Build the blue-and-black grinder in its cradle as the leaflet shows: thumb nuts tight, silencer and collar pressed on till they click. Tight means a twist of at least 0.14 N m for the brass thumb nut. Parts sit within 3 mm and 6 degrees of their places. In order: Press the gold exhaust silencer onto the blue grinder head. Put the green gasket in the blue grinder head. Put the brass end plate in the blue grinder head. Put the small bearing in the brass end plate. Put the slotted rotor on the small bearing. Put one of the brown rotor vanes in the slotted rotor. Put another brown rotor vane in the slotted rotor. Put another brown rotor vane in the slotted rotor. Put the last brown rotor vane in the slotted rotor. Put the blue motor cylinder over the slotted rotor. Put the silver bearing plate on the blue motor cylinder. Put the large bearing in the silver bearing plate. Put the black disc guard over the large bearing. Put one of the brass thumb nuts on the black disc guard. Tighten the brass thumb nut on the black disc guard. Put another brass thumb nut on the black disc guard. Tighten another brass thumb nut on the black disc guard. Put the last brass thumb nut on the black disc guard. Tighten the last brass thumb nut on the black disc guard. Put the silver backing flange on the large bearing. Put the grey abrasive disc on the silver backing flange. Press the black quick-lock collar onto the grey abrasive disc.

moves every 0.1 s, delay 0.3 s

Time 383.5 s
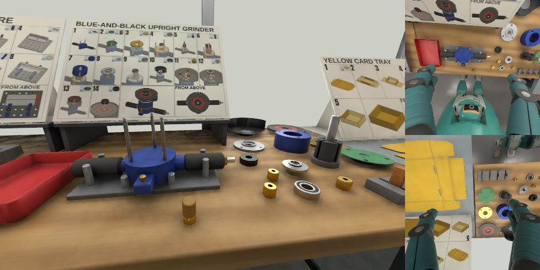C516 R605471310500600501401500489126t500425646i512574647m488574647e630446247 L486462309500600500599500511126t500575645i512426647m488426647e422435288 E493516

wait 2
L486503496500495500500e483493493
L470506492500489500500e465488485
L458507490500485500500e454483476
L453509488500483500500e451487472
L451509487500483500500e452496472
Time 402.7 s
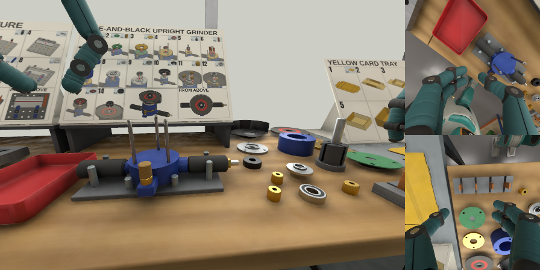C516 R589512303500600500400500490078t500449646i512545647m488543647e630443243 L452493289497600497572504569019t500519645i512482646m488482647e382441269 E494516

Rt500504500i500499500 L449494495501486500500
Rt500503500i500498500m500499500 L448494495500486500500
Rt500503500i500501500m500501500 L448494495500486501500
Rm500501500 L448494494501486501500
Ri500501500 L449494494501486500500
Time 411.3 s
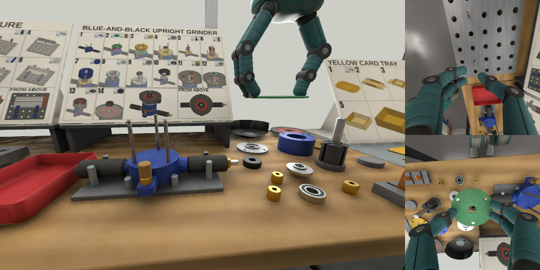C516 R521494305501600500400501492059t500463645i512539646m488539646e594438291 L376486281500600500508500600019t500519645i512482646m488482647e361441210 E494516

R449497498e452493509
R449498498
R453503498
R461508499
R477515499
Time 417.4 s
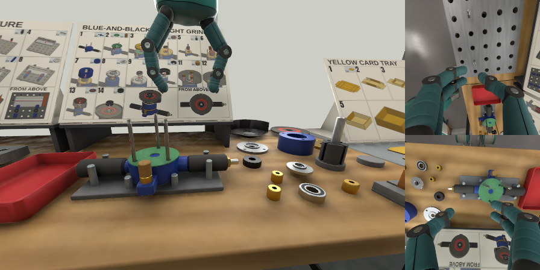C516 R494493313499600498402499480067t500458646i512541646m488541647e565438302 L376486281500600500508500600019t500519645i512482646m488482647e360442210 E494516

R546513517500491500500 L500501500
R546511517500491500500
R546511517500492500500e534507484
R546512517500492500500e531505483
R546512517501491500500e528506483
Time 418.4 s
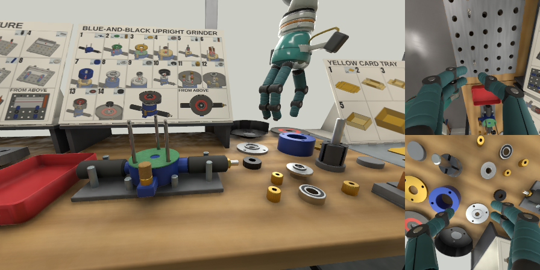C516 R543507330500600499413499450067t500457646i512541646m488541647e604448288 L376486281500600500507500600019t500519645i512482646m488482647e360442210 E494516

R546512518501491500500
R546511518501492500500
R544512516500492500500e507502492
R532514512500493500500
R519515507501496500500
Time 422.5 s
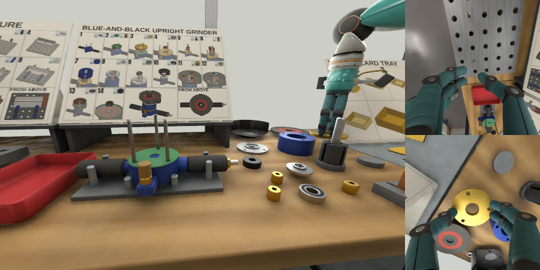C516 R584518344500600500430500429059t500463645i512539647m488539647e616454277 L376486281500600500507500600019t500519645i512482646m488482647e360442210 E494516

R452489482
R453488482
R453489482
R452489482e480493516
R452489482
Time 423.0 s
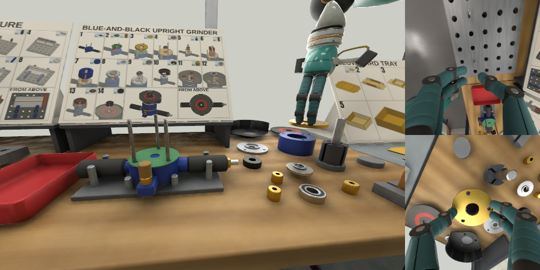C516 R561510336500600501429500429059t500463645i512539647m488539647e612450281 L376486281500600500507500600019t500519645i512482646m488482647e360442210 E494516

R453489482
R453489482
R452488482
R452489482e466492517
R452489482e463491516
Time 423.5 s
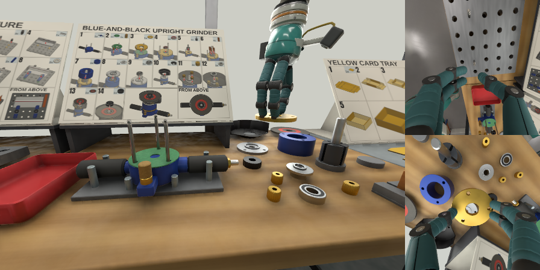C516 R537505327500600500429500429059t500463645i512539647m488539647e601447290 L376486281500600500507500600019t500519645i512482646m488482647e360442210 E494516

R452489482e461493515
R453490482e458494513
R453489483500499500500e459492510
R453489482e457490507
R452488482
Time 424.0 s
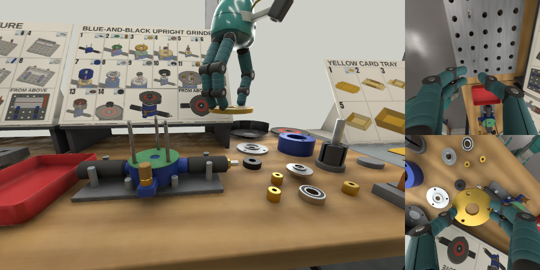C516 R508499317500600500430500429059t500463645i512539647m488539647e582444299 L376486281500600500507500600019t500519645i512482646m488482647e360442210 E494516

R453491483
R458496484
R473506489
R488515495
R497513499
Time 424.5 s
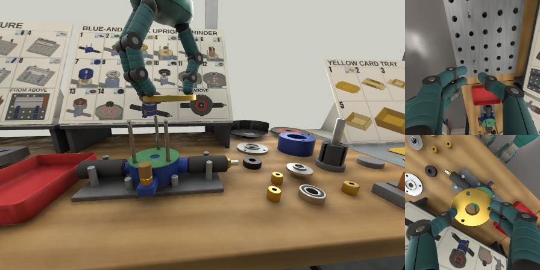C516 R482494308500600500430500429059t500463645i512539647m488539647e558440303 L376486281500600500507500600019t500519645i512482646m488482647e360442210 E494516

R499506500
hold
hold
hold
hold
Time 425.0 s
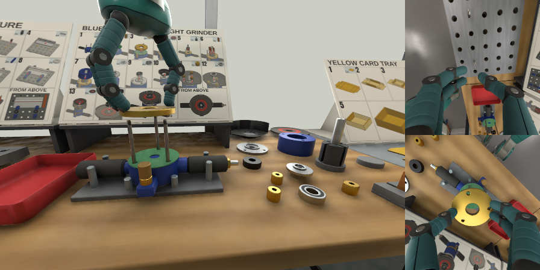C516 R476499306500600500430500429059t500463645i512539647m488539647e550442304 L376486281500600500507500600019t500519645i512482646m488482647e360442210 E494516

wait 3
R502502501499501500500e503498500
R503505501499502501500
R502505500500502501500
R500504500
R500502500
hold
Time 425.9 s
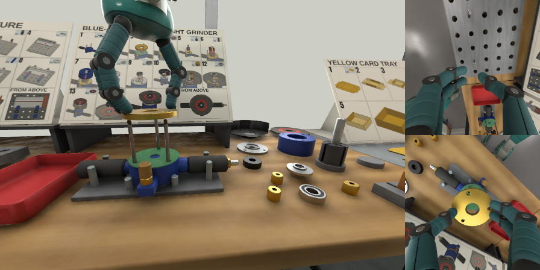C516 R477500306499600499429499429059t500463645i512539647m488539647e551442304 L376486281500600500507500600019t500519645i512482646m488482647e360442210 E494516

hold
hold
R501508500
R501518500
R500523500
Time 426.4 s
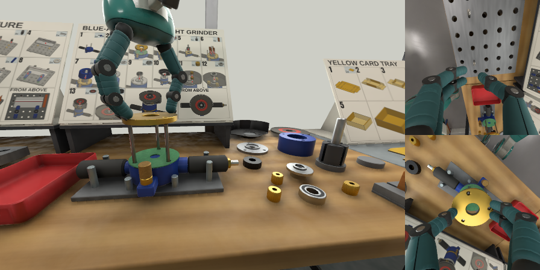C516 R477502306499600499429499430059t500463645i512539647m488540647e552443304 L376486281500600500507500600019t500519645i512482646m488482647e360442210 E494516

R500522500
R500520500
R500518500
R500513499
R500508499
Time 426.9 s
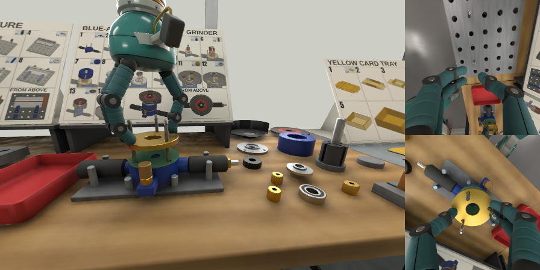C516 R477512306499600500429499430059t500463645i512539647m488540647e552448306 L376486281500600500507500600019t500519645i512482646m488482647e360442210 E494516

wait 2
R500500500
Rt500521495i500483497m500483497
Rt500506499i500494499m500494499
Rt500494500i500502499m500502499
Rt500493500i500503499m500503499
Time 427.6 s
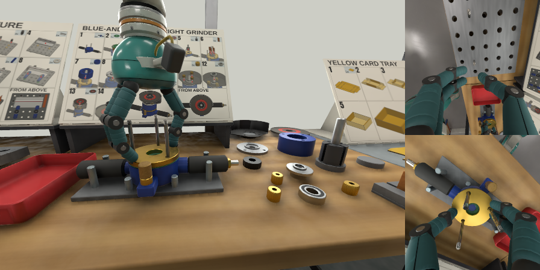C516 R477517306499600499428499430059t500463645i512539647m488540647e551452306 L376486281500600500507500600019t500519645i512482646m488482647e360442210 E494516

Rt500492500i500504500m500504500
Rt500493500i500503500m500503500
Rt500496500i500501500m500501500
Rt500499500
Rt500502500
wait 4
R500491500e502493499
R500480500e500485497
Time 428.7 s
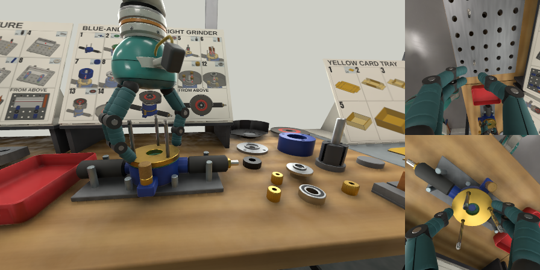C516 R477517306499600500428499430069t500456645i512542646m488543646e551452306 L376486281500600500507500600019t500519645i512482646m488482647e360442210 E494516

R500471501
R500467501
R501472500
R500476500
R500486500
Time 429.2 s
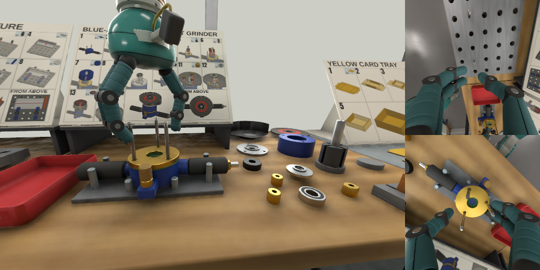C516 R477508306499600500428499430069t500456645i512542646m488543646e552447305 L376487281500600500507500600019t500519645i512482646m488482647e360442210 E494516

hold
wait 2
Rt500497501i500503501m500503501
Rt500482500i500519500m500519500
Rt500460493i500540494m500540494
Rt500450483i500548487m500548487
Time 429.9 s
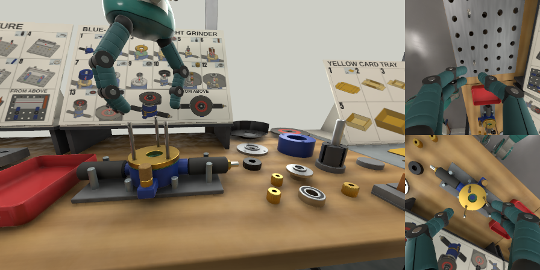C516 R477500306499600500428499430069t500456645i512542646m488543646e552443304 L376487281500600500507500600019t500519645i512482646m488482647e360442210 E494516

Rt500458480i500542482m500542482
Ri500526485m500526485
Ri500513491m500513491
Rt500493494
hold
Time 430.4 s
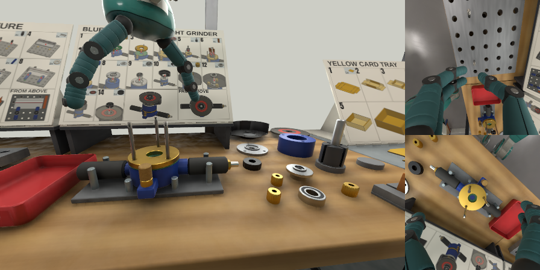C516 R477500306499600499428499430126t500407633i512593635m488594635e552443304 L376487281500600500507500600019t500519645i512482646m488482647e360442210 E494516

Rt500498497
Rt500509509
Rt500516514
Rt500520515
Rt500516511
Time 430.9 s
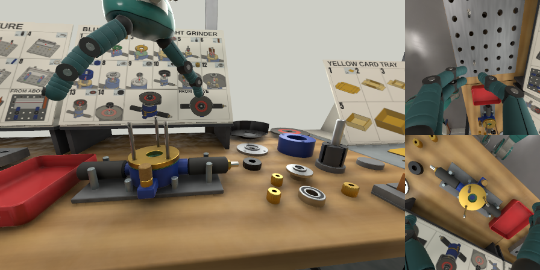C516 R477500306499600500428499430126t500399626i512602629m488602629e552443304 L376487281500600500507500600019t500519645i512482646m488482647e360442210 E494516

Rt500513508
Rt500509505
Rt500504502
hold
hold
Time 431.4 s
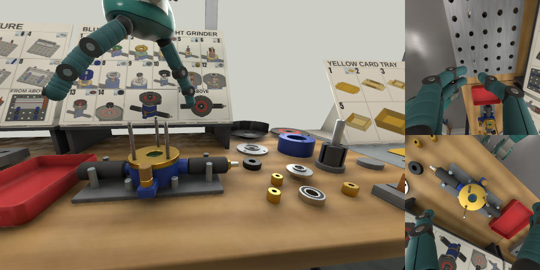C516 R477500306499600499428499430126t500421644i512602629m488602629e552443304 L376487281500600500507500600019t500519645i512482646m488482647e360442210 E494516

hold
R513500508501502500500
R527500516502505500500
R538501522503507500500e537499499
R544502525503508500500e541498495
R546501526503508500500e541498493
R546500527504508499500
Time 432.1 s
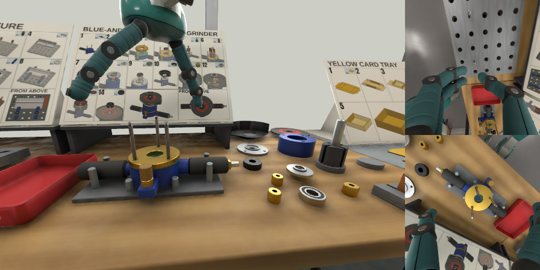C516 R483500309499600501426500433126t500424645i512602629m488602629e558443304 L376487281500600500507500600019t500519645i512482646m488482647e361442210 E494516

R546501527504508499500
R546503527503508499500
R546501527504508499500
R546501527504508499500e531501486
R545501527504508499500e526498486
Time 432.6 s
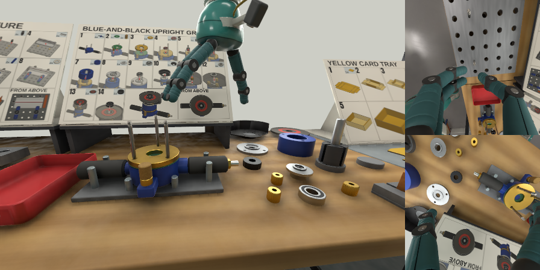C516 R508500323500600508417504445126t500424645i512602629m488602629e580443300 L376486281500600500507500600019t500519645i512482646m488482647e360442210 E494516

R544501528504509499500
R544501529504509499500
R544502530503508498500
R542501532504508498500
R540501534504508498500
